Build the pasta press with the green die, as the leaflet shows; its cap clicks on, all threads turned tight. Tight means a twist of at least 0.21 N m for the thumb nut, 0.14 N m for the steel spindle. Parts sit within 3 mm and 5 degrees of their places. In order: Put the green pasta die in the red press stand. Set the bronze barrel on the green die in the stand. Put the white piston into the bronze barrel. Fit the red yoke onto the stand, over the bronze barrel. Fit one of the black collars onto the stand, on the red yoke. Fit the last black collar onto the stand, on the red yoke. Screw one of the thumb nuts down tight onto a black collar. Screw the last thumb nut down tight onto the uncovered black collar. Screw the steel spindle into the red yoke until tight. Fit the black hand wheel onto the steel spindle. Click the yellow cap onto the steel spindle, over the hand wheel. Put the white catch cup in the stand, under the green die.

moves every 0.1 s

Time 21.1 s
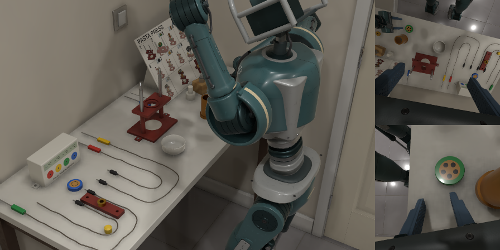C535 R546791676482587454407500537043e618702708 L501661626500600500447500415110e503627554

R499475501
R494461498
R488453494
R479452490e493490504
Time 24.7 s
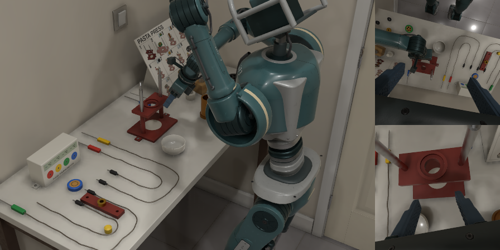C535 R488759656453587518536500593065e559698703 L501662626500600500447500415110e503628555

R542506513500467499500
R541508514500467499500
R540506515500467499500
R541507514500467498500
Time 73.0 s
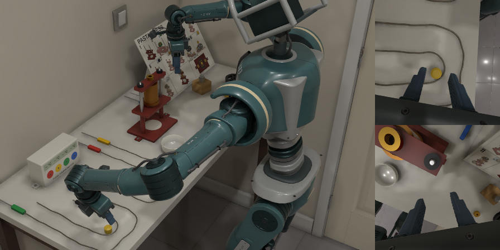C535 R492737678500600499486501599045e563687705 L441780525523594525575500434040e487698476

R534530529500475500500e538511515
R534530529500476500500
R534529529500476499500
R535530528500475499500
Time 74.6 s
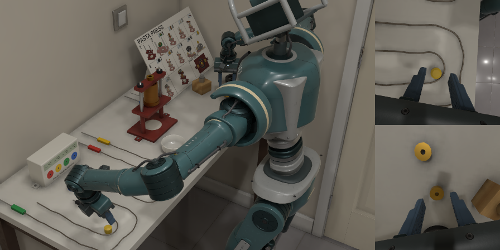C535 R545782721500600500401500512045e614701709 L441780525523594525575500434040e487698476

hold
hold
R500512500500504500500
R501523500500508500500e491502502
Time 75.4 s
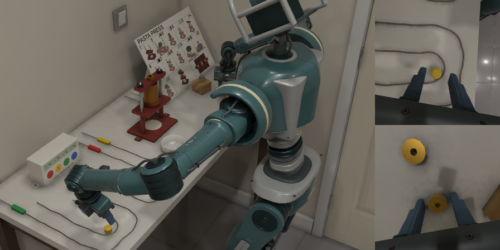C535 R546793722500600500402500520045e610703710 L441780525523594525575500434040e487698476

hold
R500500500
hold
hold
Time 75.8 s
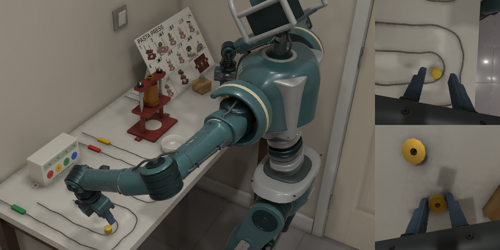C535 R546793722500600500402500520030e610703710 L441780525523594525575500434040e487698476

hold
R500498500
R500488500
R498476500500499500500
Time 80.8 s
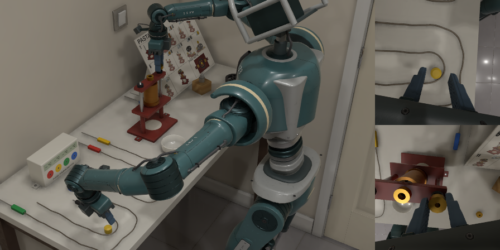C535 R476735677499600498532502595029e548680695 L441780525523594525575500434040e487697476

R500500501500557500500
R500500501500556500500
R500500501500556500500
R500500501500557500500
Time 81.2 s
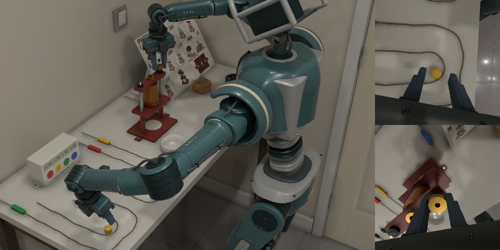C535 R476735677499600498591501541029e549679695 L441780525523594525575500434040e487697476

R500500500500557500500e500493498
R500500500500556500500
R500500500500556500500
R500500500500557500500
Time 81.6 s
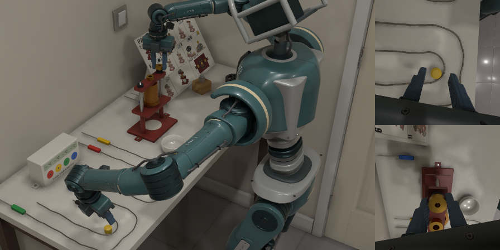C535 R476735677499600499592500461029e549677694 L441780525523594525575500434040e487698476

R500500500500553500500
R500500500500534500500
R500500500500514500500
hold
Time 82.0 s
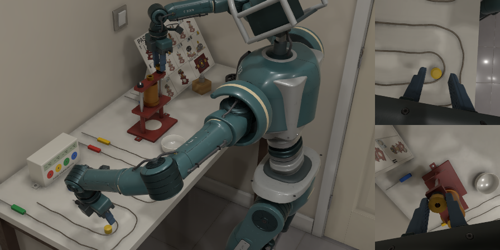C535 R476735677499600498562499421029e549676694 L441780525523594525575500434040e487698476

hold
R500500500500500500510
hold
hold
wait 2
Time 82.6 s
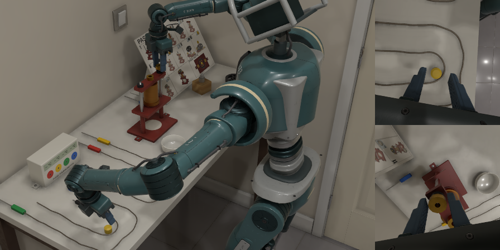C535 R476735677499600498561499421039e549676694 L441780525523594525575500434040e487698476

hold
R500500500500496500500
R500500500500478500500
R500500500500458500500
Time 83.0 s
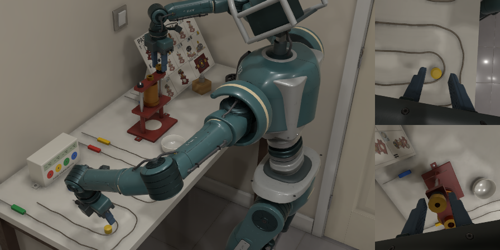C535 R476735677499600498576499435039e549676694 L441780525523594525575500434040e487698476

R500500500500448500500
R500501500500446500500
R500500500500446500500e499502500
R500500500500446500500
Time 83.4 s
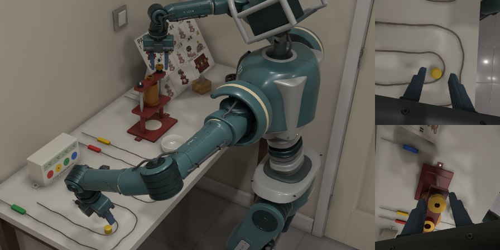C535 R476735677500600498600501507039e549678694 L441780525523594525575500434040e487698476

R500500500500445500500
R500500500500446500500
R500500500500446500500
R499500500500446500500
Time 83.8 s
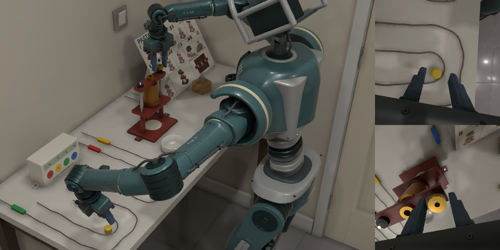C535 R476735677500600498572501569039e549680695 L441780525523594525575500434040e487698476

R499500500500446500500
R500500500500446500500
R500500500500445500500
R500500500500445500500
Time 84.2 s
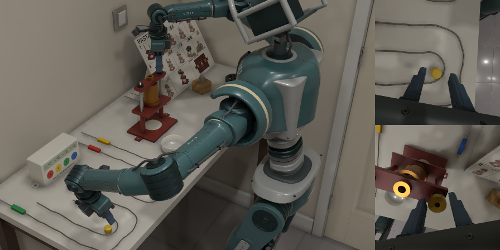C535 R476735677500600499492501600039e548682695 L441780525523594525575500434040e487698476

R500500500500446500500e500499500
R500500500500446500500
R500500500500446500500
R500500500500446500500
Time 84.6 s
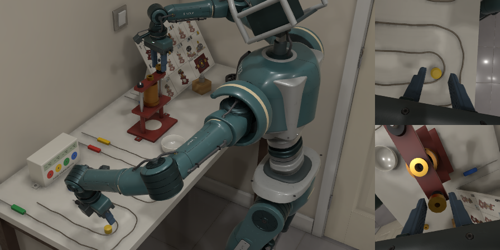C535 R476735677500600499424500565039e548682695 L441780525523594525575500434040e487698476

R500500500500446500500
R500500500500445500500
R500500500500446500500
R500500500500446500500
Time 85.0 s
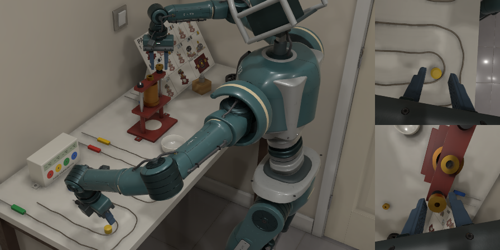C535 R476735677499600499400499502039e548684696 L441780525523594525575500434040e487698476

R499500500500446500500
R499500500500446499500
R500501500500445499500
R500500500500449500500
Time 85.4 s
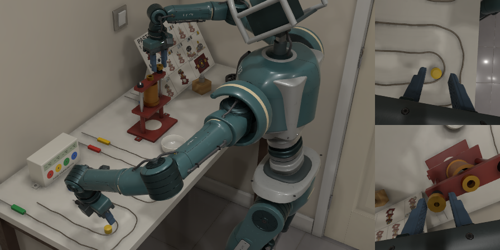C535 R476735677500600499435499424039e548686695 L441780525523594525575500434040e487698476

R500500500500467500500
hold
R500500500500498500500
R500500500
R500500500500500500478
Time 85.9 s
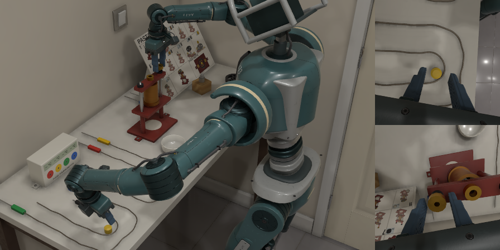C535 R476735677500600499451499413039e548686696 L441780525523594525575500434040e487698476

hold
hold
hold
hold
hold
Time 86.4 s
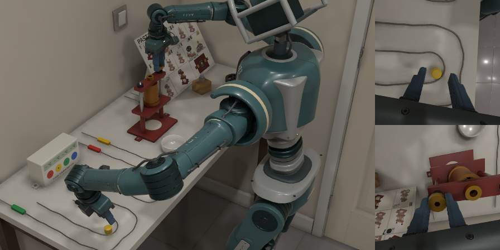C535 R476735677500600499451499413027e548686695 L441780525523594525575500434040e487698476

R500500499500512500500
R500500499500532500500
R500500499500547500500e502495500
R500500499500552500500
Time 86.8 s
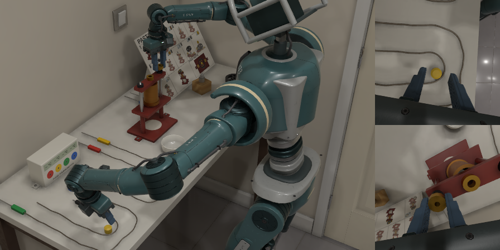C535 R476735677500600499428499431027e548685695 L441780525523594525575500434040e487698476

R500500499500553500500
R499500499500554500500
R499500499500554500500
R499500499500553501500
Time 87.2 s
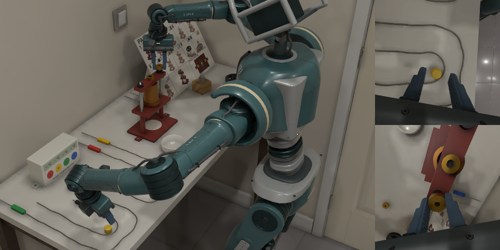C535 R476735678500600499401500510027e548684695 L441780525523594525575500434040e487698476

R499500499500554500500
R499500499500554500500e500494499
R498500499500553501500
R498500499500553500500
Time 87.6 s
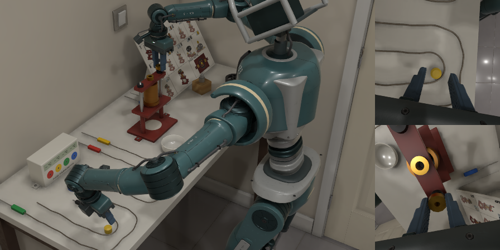C535 R476735677500600498436501576027e548683695 L441779525523594525575500434040e487697476

R498500499500554500500
R498500500501553501500
R498500500501553501500
R498500500500553500500
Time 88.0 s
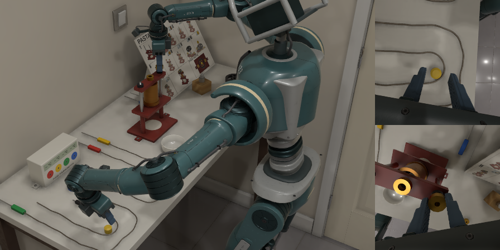C535 R476735677500600498507502600027e548682695 L441780525523594525575500434040e487697476

R498500500500554500500
R498500500501554500500e501493498
R498500501501553500500
R498500501501554500500
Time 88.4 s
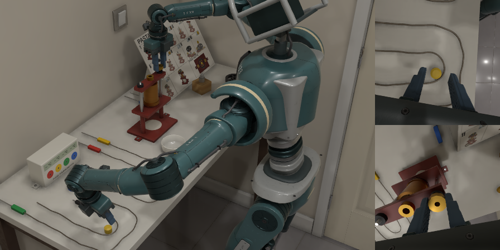C535 R476735677500600498575501567027e548680695 L441780525523594525575500434040e487698476

R498500501501554500500
R498500501501554500500
R499500501501554500500
R499500501501553500500
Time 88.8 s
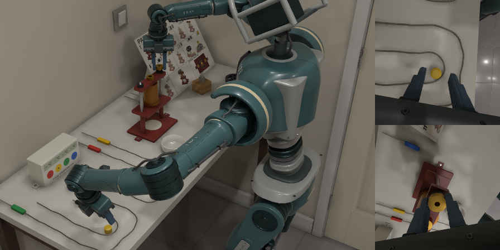C535 R476736677500600498600500496027e548678694 L441780525523594525575500434040e487698476

R499501502501553500500
R499501502501553500500e500492497
R499501501500542500500
R500500501500522500500
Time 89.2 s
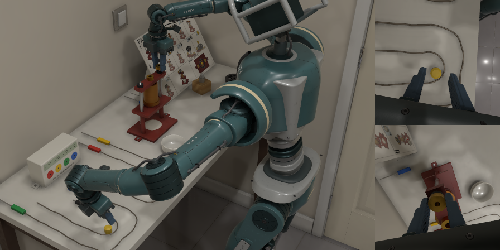C535 R476736677499600498573499432027e549676693 L441780525523594525575500434040e487698476

hold
hold
hold
R500500501501500500511
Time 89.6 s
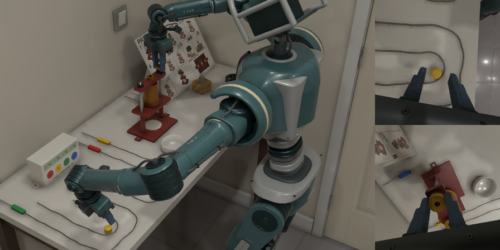C535 R476736677499600498569499427027e549676693 L441780525523594525575500434040e487698476

hold
hold
hold
R500500500500488500500
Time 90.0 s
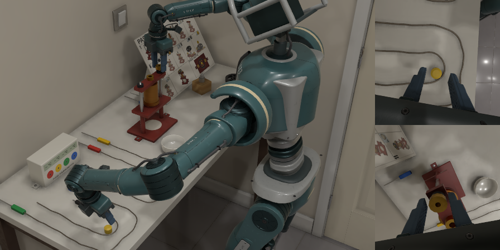C535 R476736677499600499570500428038e549675693 L441780525523594525575500434040e487698476

R500500500500467500500
R500501500500452500500
R500500500500446500500
R500500500500446499500
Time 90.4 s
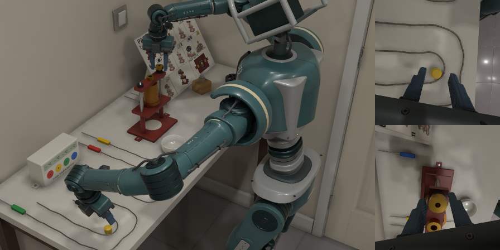C535 R476736677499600499598500479038e549678694 L441780525523594525575500434040e487698476

R499500500500446500500
R500501500500446500500
R500500500500446500500
R500500500500446500500
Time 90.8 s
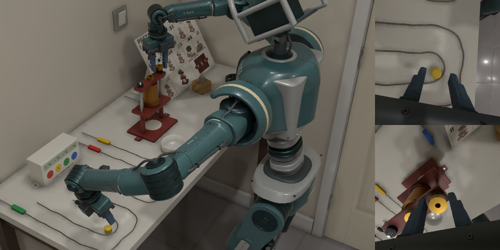C535 R476736677499600499584501554038e548680695 L441780525523594525575500434040e487698476

R500500500500446500500
R500500500500446500500
R500500500500446500500
R500500500500446500500e500500500
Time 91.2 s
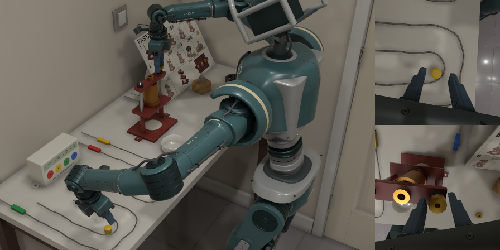C535 R476736677499600499512501599038e548682695 L441780525523594525575500434040e487698476

R500500500500445500500
R500499500500446500500
R500500500500446500500
R500500500500446500500
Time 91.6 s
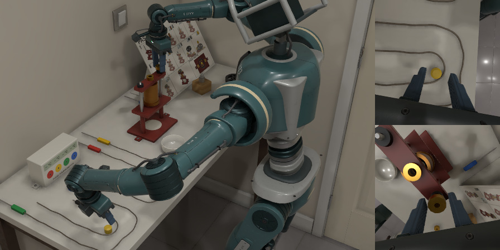C535 R475736677499600499438501579038e548683695 L441780525523594525575500434040e487698476

R500501500500446500500
R500500500500445500500
R500500500500445500500
R500500500500446500500
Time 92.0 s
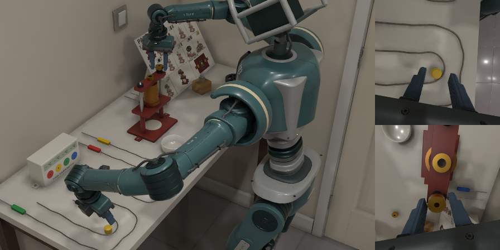C535 R476736677499600499401499512038e548684695 L441780525523594525575500434040e487698476

R500500500500446500500
R500500500500446500500
R500500500500446500500
R500500500500446500500e498498499
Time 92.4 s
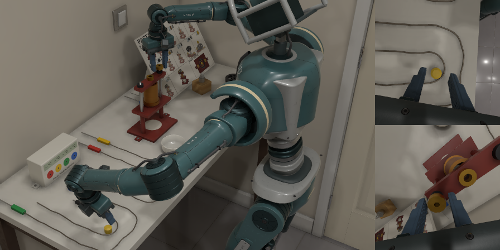C535 R476736677499600498415499447038e548686696 L441780525523594525575500434040e487698476

R500500500500445500500
R500500500500446500500
R500500500500446500500
R500500500500457500500
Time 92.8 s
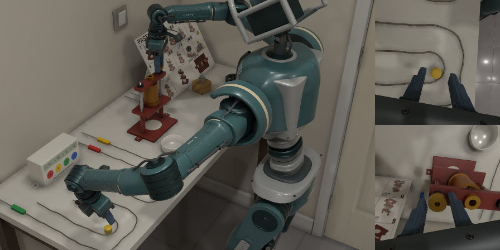C535 R476736677500600498478498402038e548686696 L441780525523594525575500434040e487698476

R500500499501478500500
hold
R500500500
hold
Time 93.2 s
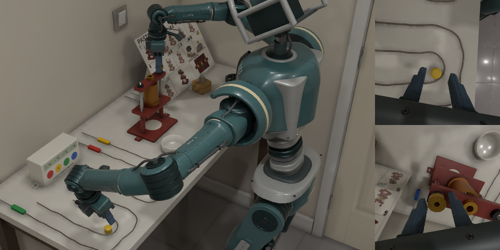C535 R476736677500600499498499400038e548686695 L441780525523594525575500434040e487698476

R500500501500500500479
hold
R500500500
hold
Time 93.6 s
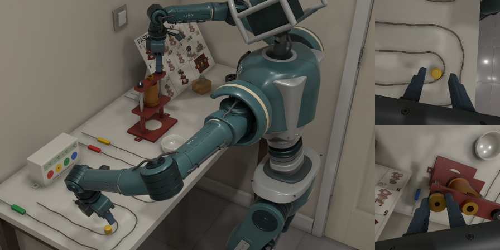C535 R476736677500600499498499400027e548686695 L441780525523594525575500434040e487698476

R500500500500512500500
R500500500500532500500
R500500500500547500500
R500500500500553500500
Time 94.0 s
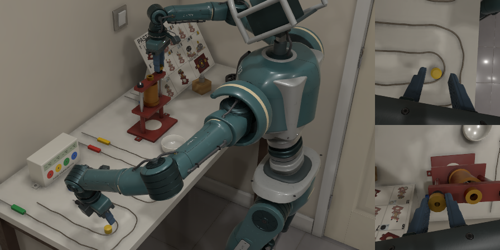C535 R476736677500600499460499408027e548686695 L441780525523594525575500434040e487698476

R500500500500554500500
R500500499500553500500
R500500499500553501500e500496500
R499500499500553501500
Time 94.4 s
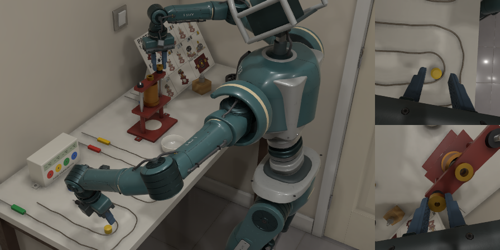C535 R476736678500600499404499472027e548685695 L441780525523594525575500434040e487698476

R499500499500553500500
R499500499500553500500
R499500499500553501500
R499500499500553501500e501495500
